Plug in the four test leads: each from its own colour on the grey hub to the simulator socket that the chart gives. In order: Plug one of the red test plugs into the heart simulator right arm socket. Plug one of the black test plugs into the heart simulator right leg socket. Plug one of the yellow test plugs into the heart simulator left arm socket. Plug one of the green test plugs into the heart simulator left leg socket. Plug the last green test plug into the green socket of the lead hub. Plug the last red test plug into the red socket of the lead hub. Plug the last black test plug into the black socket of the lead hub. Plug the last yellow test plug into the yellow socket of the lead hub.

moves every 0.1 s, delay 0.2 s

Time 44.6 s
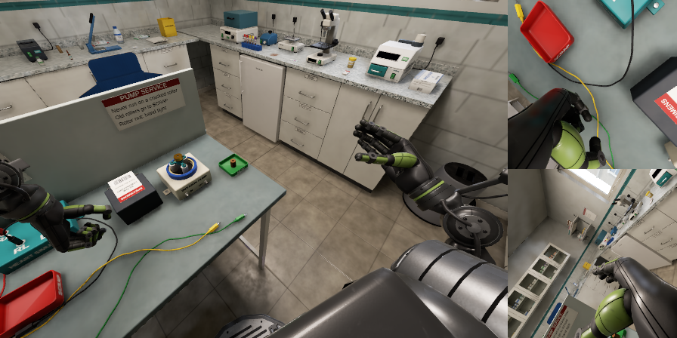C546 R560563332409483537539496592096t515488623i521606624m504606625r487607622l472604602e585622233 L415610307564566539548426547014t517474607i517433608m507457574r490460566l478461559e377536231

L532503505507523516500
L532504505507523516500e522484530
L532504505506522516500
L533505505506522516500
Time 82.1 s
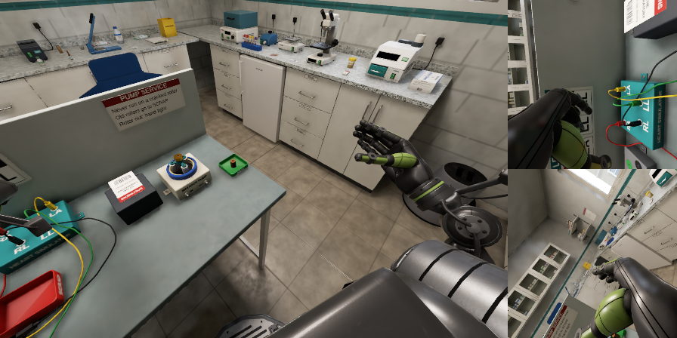C546 R560563332409483537538496592096t515488623i521606624m504606625r487607622l472604602e585622233 L365590300431571487518500402047t515496623i515411624m506457574r490460566l478461559e371560213

B496528526
L495501496 B495536534
B494544541
B493550547
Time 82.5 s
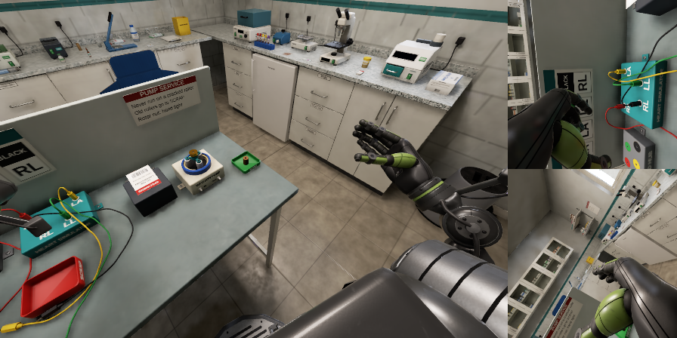C546 R559564332409483537538496592096t515488623i521606624m504606625r487607622l472604602e585622232 L364590299430571487518499402047t515496623i515411624m506457574r490460566l478461559e371560215

B492555551
B491559555
B490561558
B490562559
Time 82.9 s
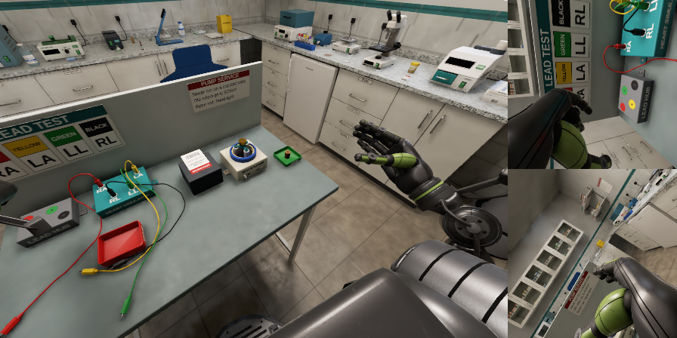C546 R560563332409483537538496592096t515488623i521606624m504606625r487607622l472604602e587622232 L365590300431571487518499402047t515496623i515411624m506457574r490460566l478461559e374560217

B490561558
B490560557
B491556554
B492552549
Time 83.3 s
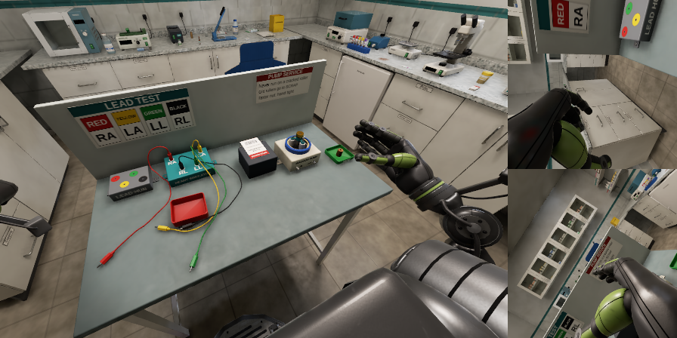C546 R560563332409483537538496592096t515488623i521606624m504606625r487607622l472604602e588622233 L365590300431571487518500402047t515496623i515411624m506457574r490460566l478461559e375560218

B494545543
B495538536
B496531529
B497522521
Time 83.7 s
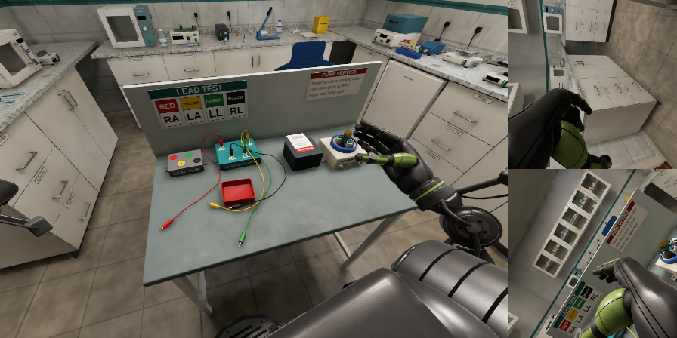C546 R560563333409483537538496592096t515488623i521606624m504606625r487607622l472604602e588622233 L365590300431571487518500402047t515496623i515411624m506457574r490460566l478461559e374560217

B499512512
hold
hold
hold
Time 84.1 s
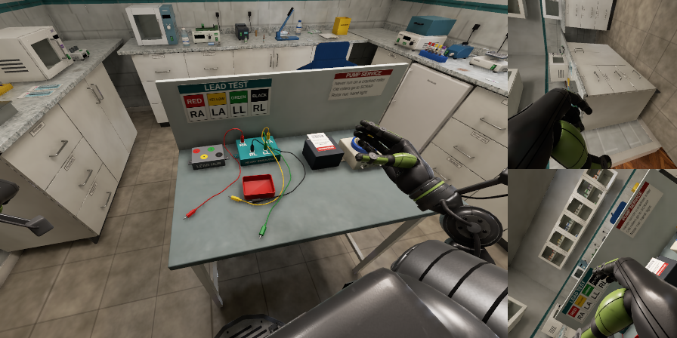C546 R560563333409483537539496592096t515488623i521606624m504606625r487607622l472604602e586622234 L366590300431571487518500402047t515496623i515411624m506457574r490460566l478461559e373560215

hold
hold
hold
hold
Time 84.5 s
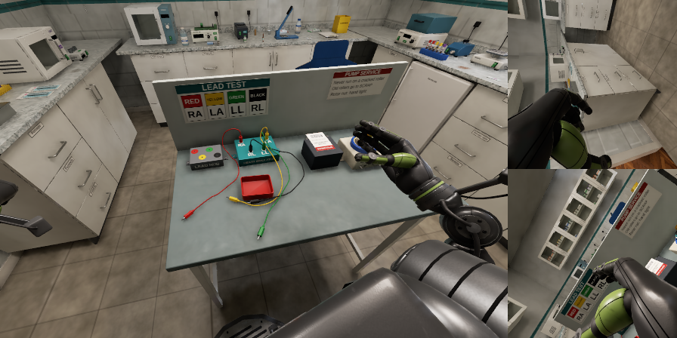C546 R560563332409483537538496592096t515488623i521606624m504606625r487607622l472604602e584622232 L365590300430571487518500402047t515496623i515411624m506457574r490460566l478461559e371560213

hold
hold
hold
R499498500500499502500
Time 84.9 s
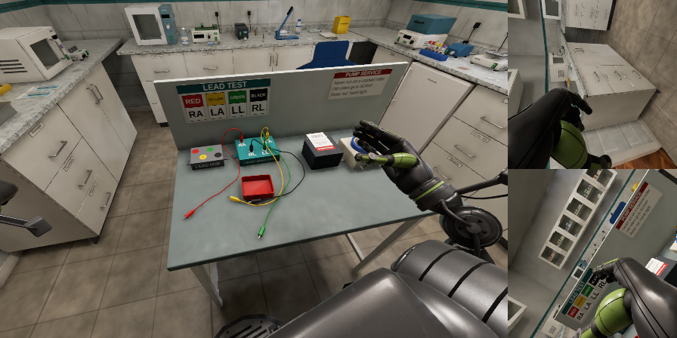C546 R560563332409483537538496592096t515488623i521606624m504606625r487607622l472604602e585622233 L365590300431571487518500402047t515496623i515411624m506457574r490460566l478461559e371560213

R497496499500498505500e502499500
R495493499499496508500e504498500
R494490498499493512500e504497501
R493488498498491517500e505497501
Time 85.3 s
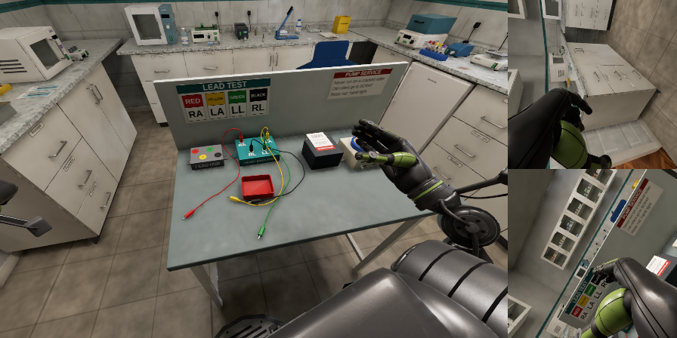C546 R559562332409479535537498593096t515488623i521606624m504606625r487607622l472604602e585622233 L365590300431571487518500402047t515496623i515411624m506457574r490460566l478461559e371560213

R493487499496490521500e507497501
R493485500495488524500e508496501
R494485500493487528500e508495502
R497487502489485532500e509495501
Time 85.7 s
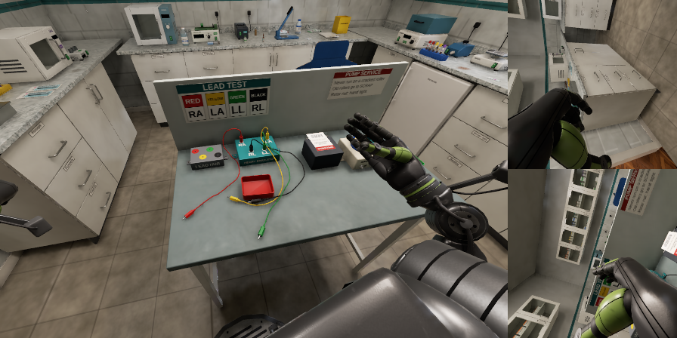C546 R556556331414456524522511597096t515488623i521606624m504606625r487607622l472604602e587620233 L365590300431571487518500402047t515496623i515411624m506457574r490460566l478461559e371560213

R500490506486484535500e510495502
R502495510483483538500e511493502
R503502515479483540500e512493502
R504512520474483542500e512492502
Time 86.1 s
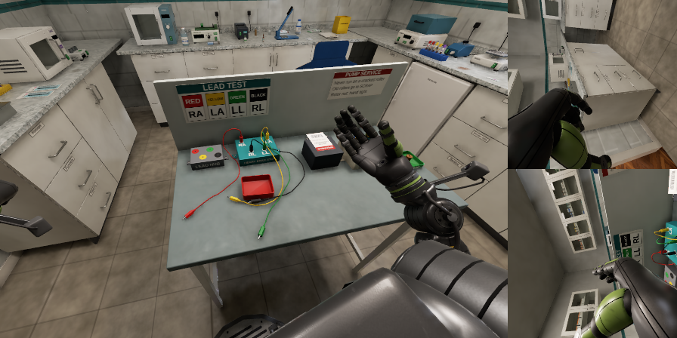C546 R555550333440422519489531594096t515488623i521606624m504606625r487607622l472604602e591618234 L365590300431571487518500402047t515496623i515411624m506457574r490460566l478461559e371560213

R503523523470483543500e513491502
R500535526466483544500e514491503
R495549526461484544500
R488561523457486544500
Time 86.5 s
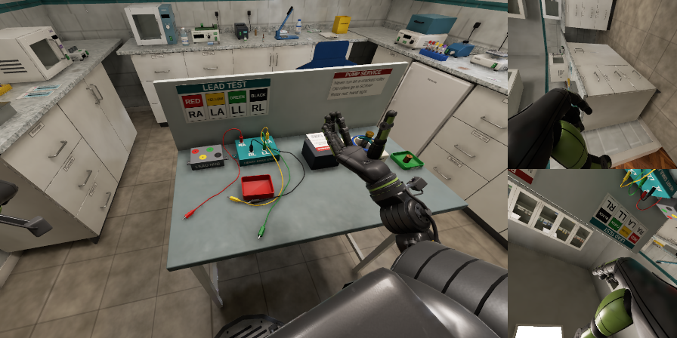C546 R558557343488412545441543568096t515488623i521606624m504606625r487607622l472604602e596615235 L365590300431571487518500402047t515496623i515411624m506457574r490460566l478461559e371560213

R479571517453487543500
R470577509450488542500e513492513
R462577498448489540500e511495518
R453570489447490538500
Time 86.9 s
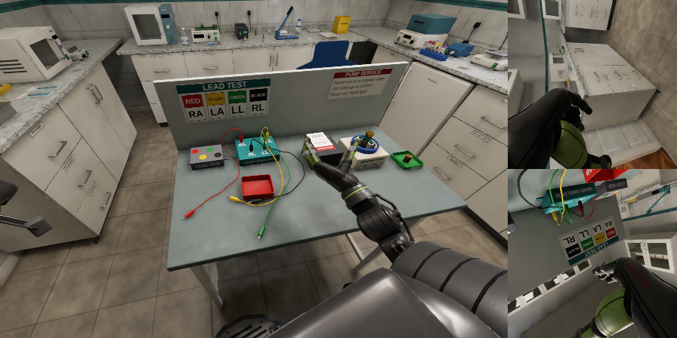C546 R552587354518464591407524528096t515488623i521606624m504606625r487607622l472604602e602612238 L365590300431571487518500402047t515496623i515411624m506457574r490460566l478461559e371560213

R446557483447491535500
R444538481450492531500e504501547
R449518483457494525500e501499551
R458503486464496519500e499497552
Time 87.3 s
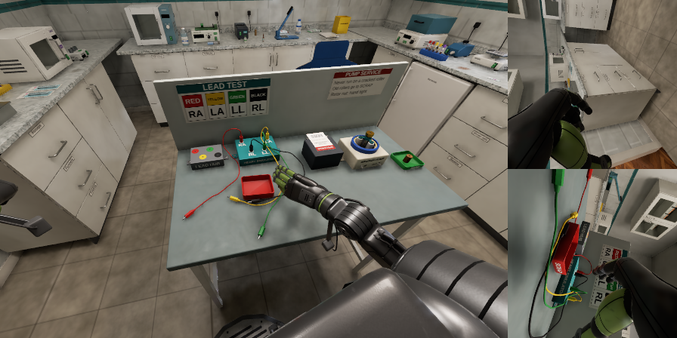C546 R534616350506538592401488511096t515488623i521606624m504606625r487607622l472604602e604612249 L365590300431571487518500402047t515496623i515411624m506457574r490460566l478461559e371560213

R467494488468497513500e498495549
R474490487471497509500e497492546
R480489485474498506500e498488541
R485490484475500503500e498487536
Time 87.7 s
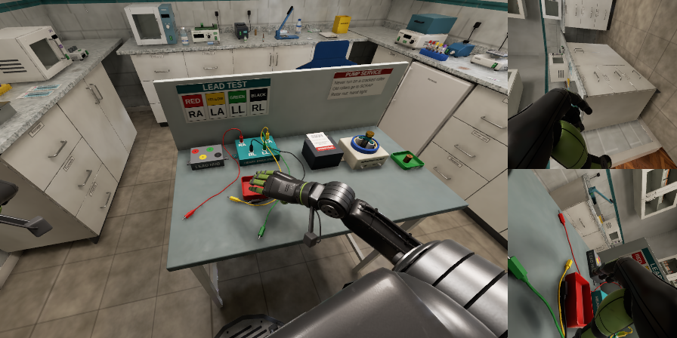C546 R513622341483584552407468521096t515488623i521606624m504606625r487607622l472604602e604611270 L365590300431571487518500402047t515496623i515411624m506457574r490460566l478461559e371560213

R490490484476501501500e498486533
R495490485478501499500e499485529
R499491486481502497500e499485525
R502490488484502496500e499485521
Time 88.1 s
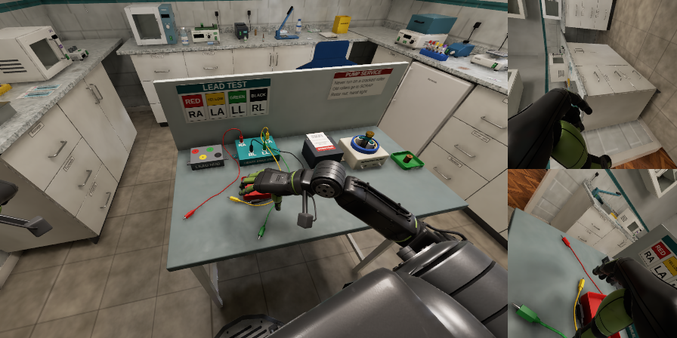C546 R507619333480596518409475532096t515488623i521606624m504606625r487607622l472604602e602606286 L365590300431571487518500402047t515496623i515411624m506457574r490460566l478461559e371560213

R503491489486502496500e499486518
R504492490487503496500e499487515
R505493492489503496500e499489512
R504494494492502496500e499491510
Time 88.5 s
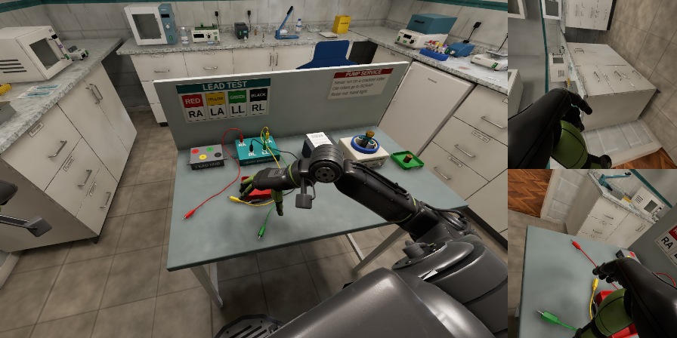C546 R508615327486599495409489540096t515488623i521606624m504606625r487607622l472604602e602599295 L365590300431571487518500402047t515496623i515411624m506457574r490460566l478461559e371560213

R504495495494502497500e500493507
R503496496496501498500e500495504
hold
hold
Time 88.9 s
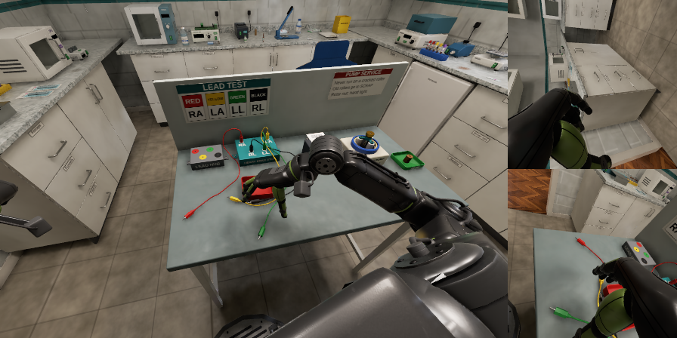C546 R510613324491598484410499544096t515488623i521606624m504606625r487607622l472604602e602595299 L365590300431571487518500402047t515496623i515411624m506457574r490460566l478461559e372560213

hold
hold
R501499499500501500500
hold
Rm500497500
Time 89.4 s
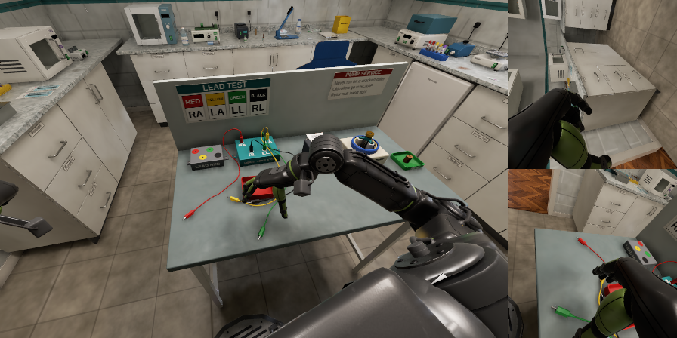C546 R510613324491598483410500544096t515488623i521606624m504606625r487607622l472604602e602595300 L365590300431571487518500402047t515496623i515411624m506457574r490460566l478461559e371560213

Ri498500500m500480498r500487501l500497502
Ri496500500m500453483r500460494l502476507
Ri495500500m502445459r502440468l506444494
Rm503462455r503450451l507440465
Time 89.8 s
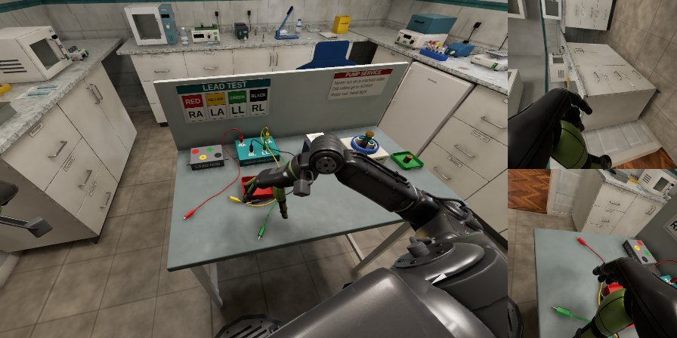C546 R510613324491598483411500545096t515488623i520606624m504592624r487598622l472602604e602595300 L365590300431571487518500402047t515496623i515411624m506457574r490460566l478461559e371560213

Ri498500500m502486468r503477455l504464454
Rl501492468
Rl500501486
Rt500502501i500498501r500500497l501501494
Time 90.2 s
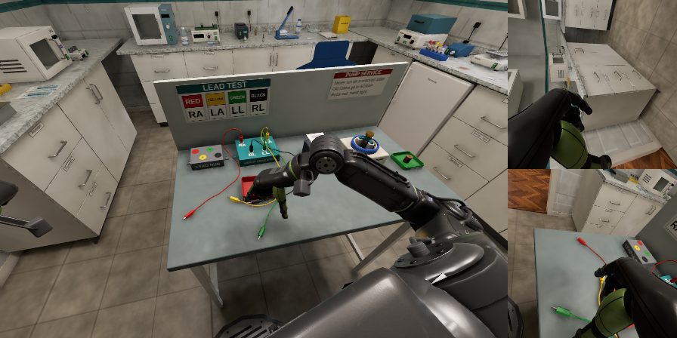C546 R510613324491598483411500545071t515488623i516605624m506544576r490540572l478538568e602595300 L365590300431571487518500402047t515496623i515411624m506457574r490460566l478461559e371560213

R500500499t500512501i500489501
R500501499i500488501
R501503499t500513501i500488498
R501504499i500488488
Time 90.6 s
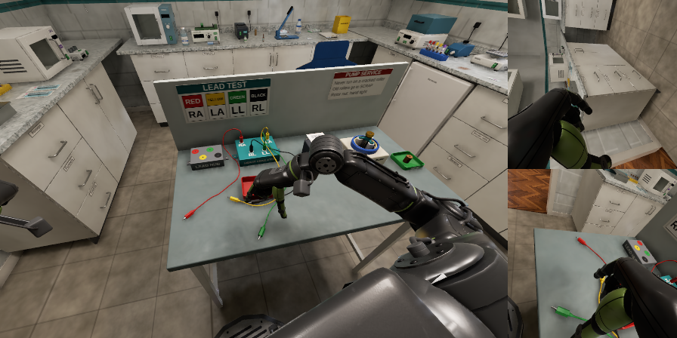C546 R510613324491598483411500545062t515493624i515597626m506544574r490540567l479539560e602595300 L365590300431571487518500402047t515496623i515411624m506457574r490460566l478461559e371560213

R501505499t500503498i501486483
R501505499t500506493i501489486
R501505499t500510485i501490494
R501505499t501510484i501490499
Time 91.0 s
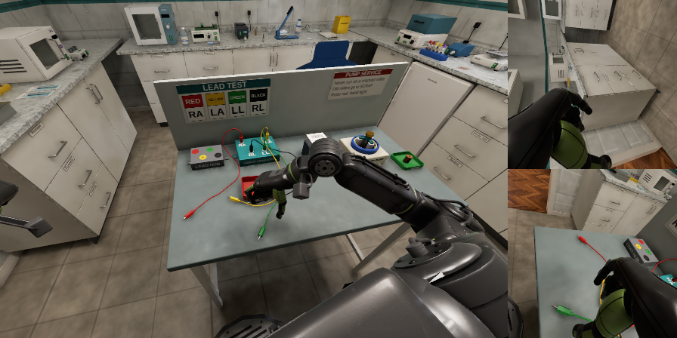C546 R510616324491598483411500545042t515504624i516579611m506544574r490540566l479539559e603595299 L365590300431571487518500402047t515496623i515411624m506457574r490460566l478461559e371560213

R501505499t500510488i500494499
R501504499t501510495i500496500
R501504499t501509499i500499500
R500505499500499500500t500499500i501496499m500500499r500500499
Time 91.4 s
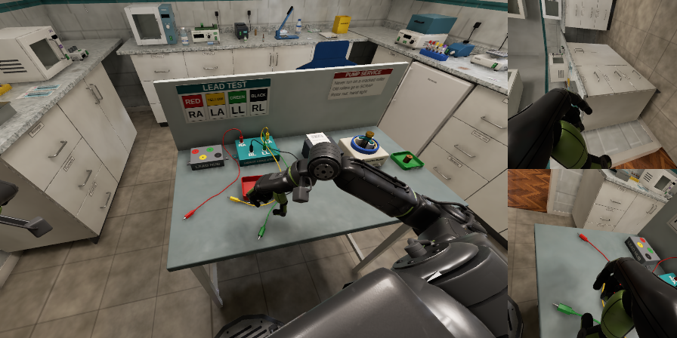C546 R510618324492598483411500545023t516518607i517569608m506544574r490540566l479539559e603596298 L365590300431571487518500402047t515496623i515411624m506457574r490460566l478461559e371560213

R500505499t500501500i500499500m500499500
R501505500t500502499
R501505500t501504499
R501505499t500501499i500499499
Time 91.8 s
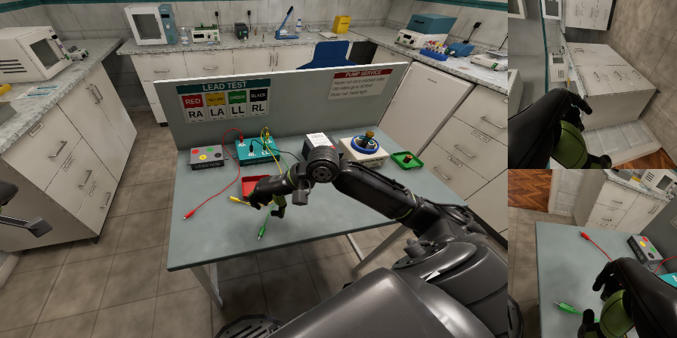C546 R510621324492598483410500544017t517522607i517567608m506543574r490540566l479539559e603597297 L365590300431571487518500402047t515496623i515411624m506457574r490460566l478461559e371560213

R501504499t500502500i500501500m500501500
R501504499i500501500
R500504499
R500505499
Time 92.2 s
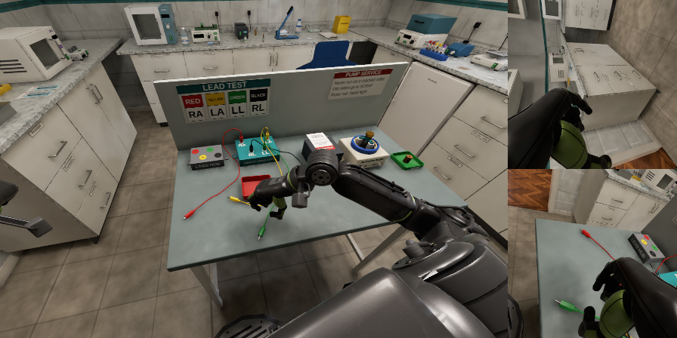C546 R510623324492598483410500544014t517526606i517567608m506543574r490540566l479539559e604597296 L365590300431571487518500402047t515496623i515411624m506457574r490460566l478461559e371560213

R501504499
R501502499
hold
R500500499
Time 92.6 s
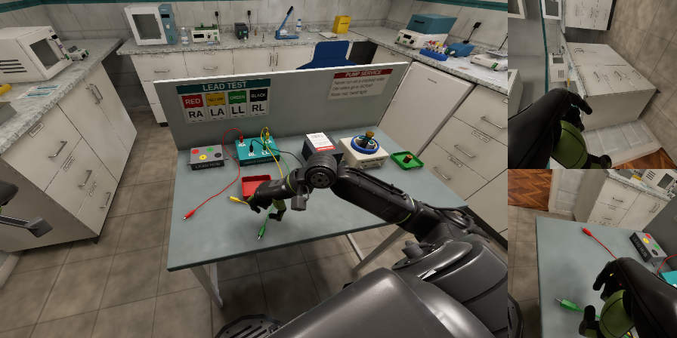C546 R510625324492598483410500544014t517527606i517568608m506544574r490540566l479539559e604598295 L365590300431571487518500402047t515496623i515411624m506457574r490460566l478461559e371560213

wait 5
R501498499
hold
hold
R500508497500499500500
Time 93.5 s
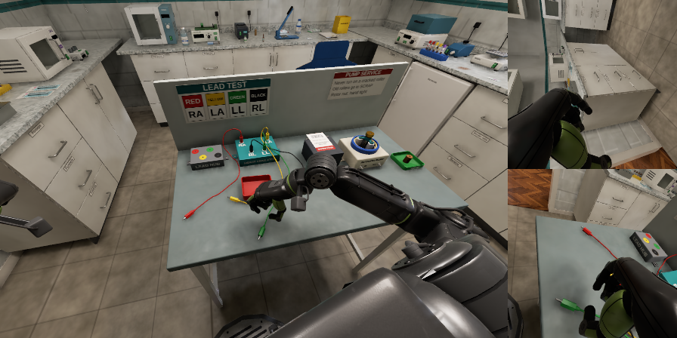C546 R510625324492598483410500544014t517527606i517568608m506544574r490540566l479539559e604598295 L365590300431571487518500402047t515496623i515411624m506457574r490460566l478461559e371560213

R500517495500498500500
R499524493500498500500
R499527493501497500500
R499526494
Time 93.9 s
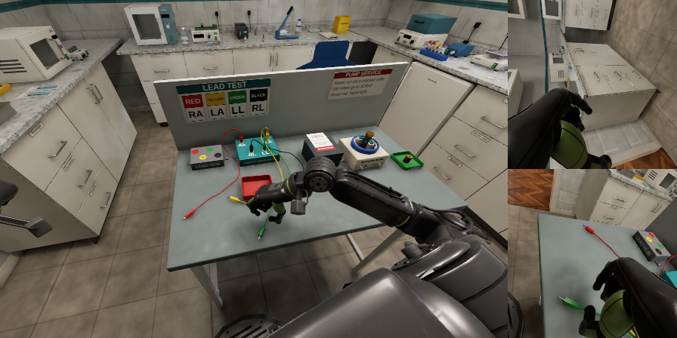C546 R510629323492598482409500542014t517527606i517568608m506544574r490540566l479539559e604599293 L365590300431571487518500402047t515496623i515411624m506457574r490460566l478461559e371560213

R499522496500499500500
R499516496500499500500
R500511497
R500507498
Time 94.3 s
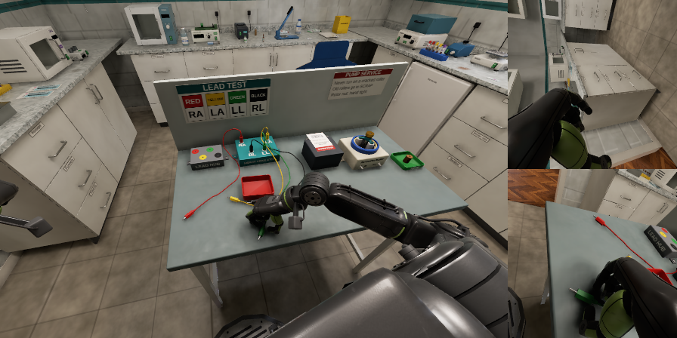C546 R510641321493598482408500540014t517527606i517568608m506544574r490540566l479539559e604602289 L365590300431571487518500402047t515496623i515411624m506457574r490460566l478461559e371560213

Rt500504501i500495500
Ri500496501
Ri500496501
R501506499i500496501
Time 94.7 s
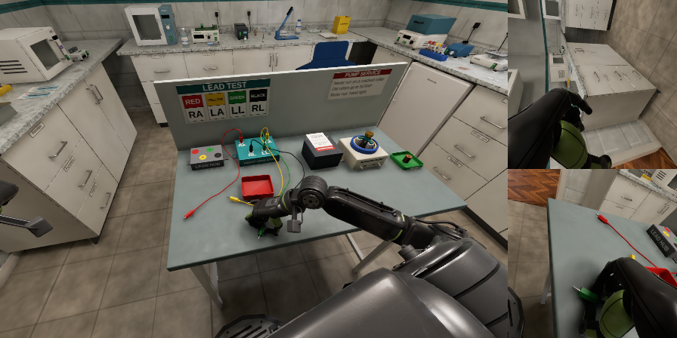C546 R509642321493598483408500539013t517527605i517567607m506544574r490540566l479539559e603603289 L365590300431571487518500402047t515496623i515411624m506457574r490460566l478461559e371560213

Ri500496501
Rt500498502i500496501
Ri500496501
Ri501496501
Ri501496501
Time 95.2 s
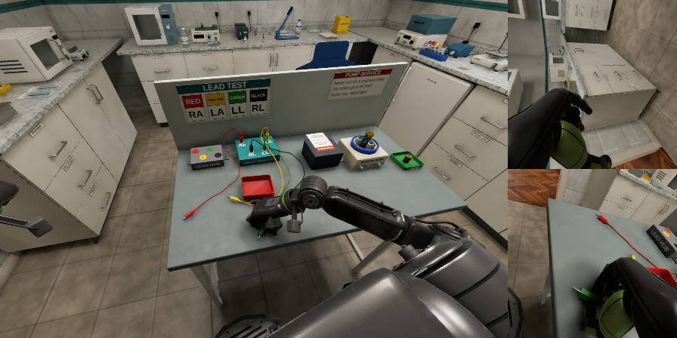C546 R509642321492598483408500539007t517530605i518560607m506544574r490540566l479539559e603603289 L365590300431571487518500402047t515496623i515411624m506457574r490460566l478461559e371560213

Ri501496501
Rt500501501i500499500
Rt500506499i500496498m500500498r500501498l500500499
Rt501510497i501493495m500500497r500500497l500500497
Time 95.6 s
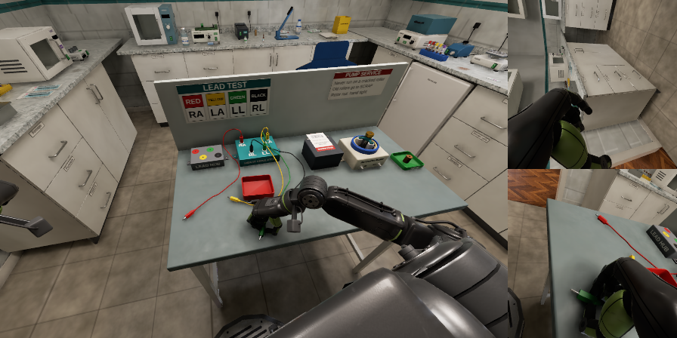C546 R509642321492598483408500539006t518529605i519556607m506544574r490540566l479539559e603603289 L365590300431571487518500402047t515496623i515411624m506457574r490460566l478461559e372560213

Rt501509497i502491495m500500497r500500497
Rt501509497i502489495m500500497r500500497l501500497
Ri501489496m500500497r500500497
Rt500507498m500500497r500500497l501501498
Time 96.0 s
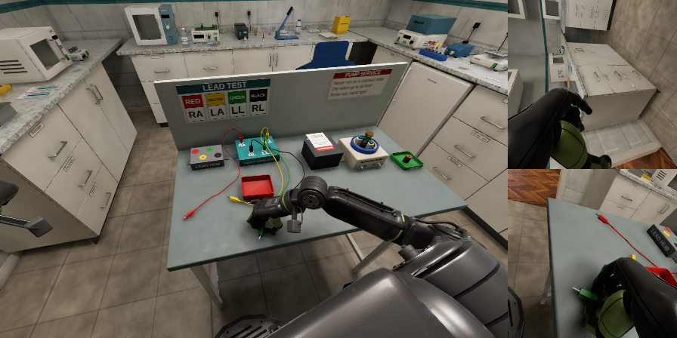C546 R509642321493598483408500539001t519534604i520557606m506544571r490540563l479539557e603603289 L365590300431571487518500402047t515496623i515411624m506457574r490460566l478461559e371560213

Rt500507497m500500497r500500497l500500498
hold
R501500499t501506497i502490496m500500497r499501498l500500498
R501489500500500500500t500505498i501491497m500500497
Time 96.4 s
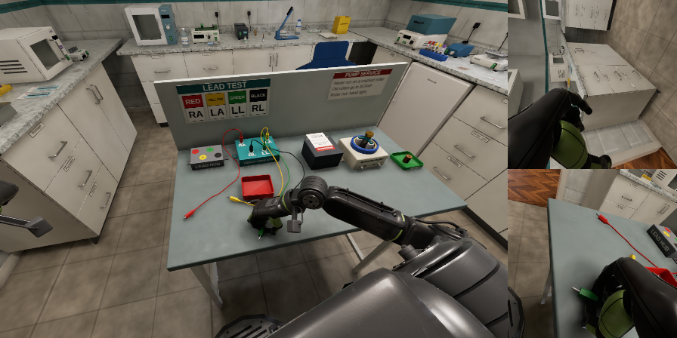C546 R509642321493598483408500539001t518534605i519557607m506544567r491540559l479540554e603603289 L365590300431571487518500402047t515496623i515411624m506457574r490460566l478461559e371560213

R500476502502499501500i501491496m500500497r500501498
R499465504504497501500t500502498i501494498m500501498l500501499
R499458506506496500500t500500498i501496498r500501499e497491517
R498451509508495500500r499502500e494490521
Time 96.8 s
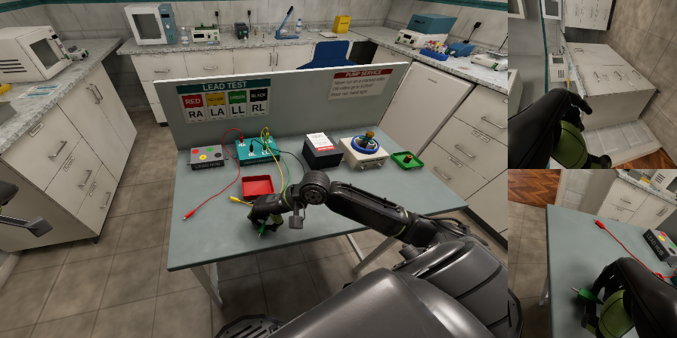C546 R509636321492599485407499538002t518534606i519557608m506544564r490541557l479540552e604601290 L365590300431571487518499402047t515496623i515411624m506457574r490460566l478461559e372560213

R496446513510493500500m500500501
R494445518513492501500
R493449523515490501500
R491456528517489501500
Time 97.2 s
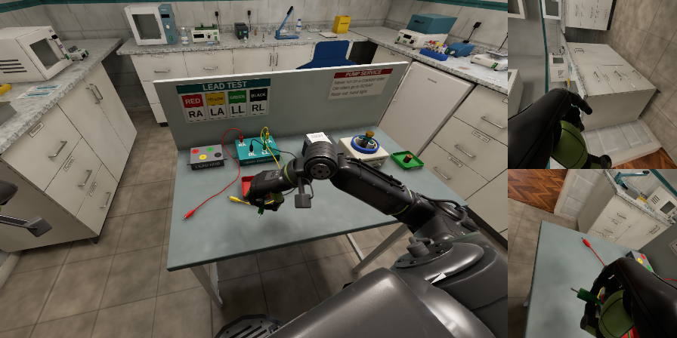C546 R508614327493600498404494529003t518532606i519556607m506545564r490542557l478541552e601596300 L365590300431571487518500402047t515496623i515411624m506457574r490460566l478461559e371560213

R489465534518488501500
R487475539519487501500r500500501l500500501
R483483542520487501500t500503498r501500500
R478491543520488501500t500504498i501495498m500500499r500500499l500501500
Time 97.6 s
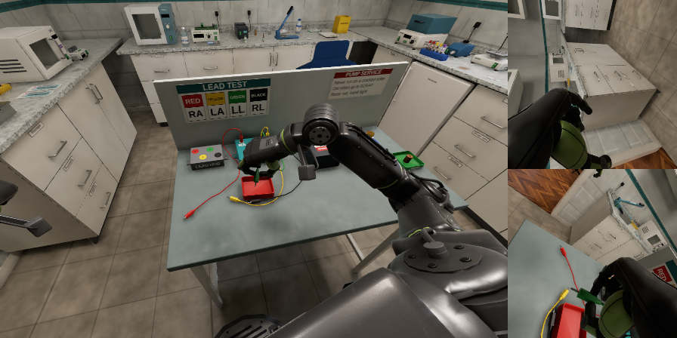C546 R503596341490597522401488510003t518532606i519556607m506545564r490543557l478541552e594591311 L365590300431571487518500402047t515496623i515411624m506457574r490460566l478461559e372560213

R473497543519489502500t500504497i501494498
R468502543518489502500t500505497l500501499
R464505542517489501500t500505496i501492496
R462508541516490501500r500501499
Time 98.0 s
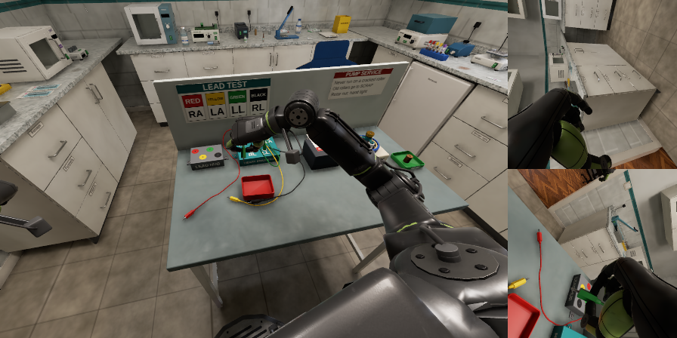C546 R492593361482587545402486488003t518533606i519557608m506545563r490543557l478542552e583592317 L365590300431571487518500402047t515496623i515411624m506457574r490460566l478461559e372560213

R460511540516491501500
R459514539515491501500i501493497
R460516539515491502500
R461519539514491502500
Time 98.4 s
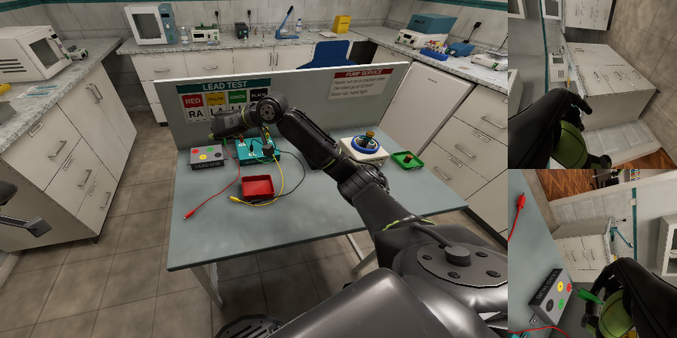C546 R478596378475577559404489473002t518534606i519557608m506545563r490543556l478542551e568593323 L365590299431571487518500402047t515496623i515411624m506457574r490460566l478461559e372560212

R464523537514492501500
R468526535513492501500
R475526530511493501500
R484523522509495501500
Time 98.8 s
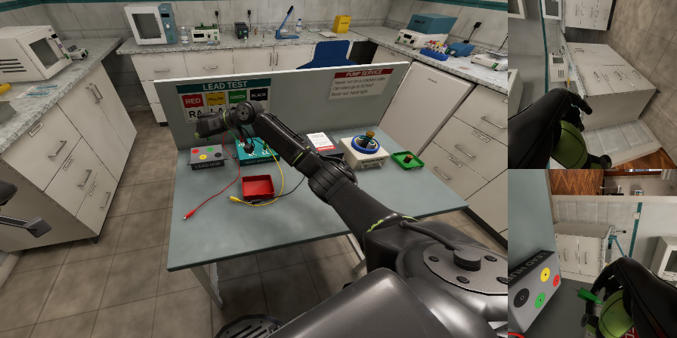C546 R458605398464561570410496457002t518534606i518557608m506545563r490543556l478542551e550592326 L365590299431571487518500402047t515496623i515411624m506457574r490460566l478461559e372560212

R492517513
R498508505502499501500
Rt499503497m500500499
Rt499500498i501496498
